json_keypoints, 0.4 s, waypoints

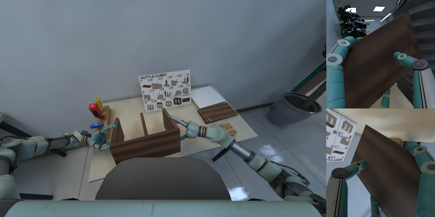R 441 -52 184, 35 91 -24, -85 41 33, 115, tips 0 -42 150, 76 20 144, -74 20 145. L 345 244 197, -13 -98 16, -90 18 39, 115, tips 0 40 150, 72 -20 146, -77 -25 144. Base. Head 0 49. Camera 104 1 729, 66 0 -76, 0 -100 0
{"right": {"points": [398.9, -160.8, 212.4, 498.2, -80.1, 161.4, 383.3, -24.1, 205.9], "thumb": [0.0, -42.0, 150.4], "index": [75.8, 19.6, 144.2], "middle": [-73.9, 20.5, 144.9]}, "left": {"points": [360.9, 361.7, 178.0, 284.6, 256.4, 223.0, 406.4, 232.0, 170.9], "thumb": [0.0, 39.6, 150.2], "index": [72.3, -20.5, 146.3], "middle": [-77.3, -24.8, 144.1]}, "base": [0.0, 0.0, 0.000], "head": [0.001, 0.851]}

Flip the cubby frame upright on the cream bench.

{"right": {"points": [403.4, -163.9, 201.3, 499.2, -72.4, 179.8, 387.7, -30.6, 197.8], "thumb": [0.0, -42.6, 150.4], "index": [16.9, 9.7, 145.5], "middle": [-15.9, 9.4, 144.9]}, "left": {"points": [368.0, 364.6, 185.7, 287.1, 259.4, 204.7, 402.5, 235.1, 185.0], "thumb": [0.0, 40.0, 149.8], "index": [11.6, -7.0, 144.3], "middle": [-13.8, -8.3, 145.6]}}
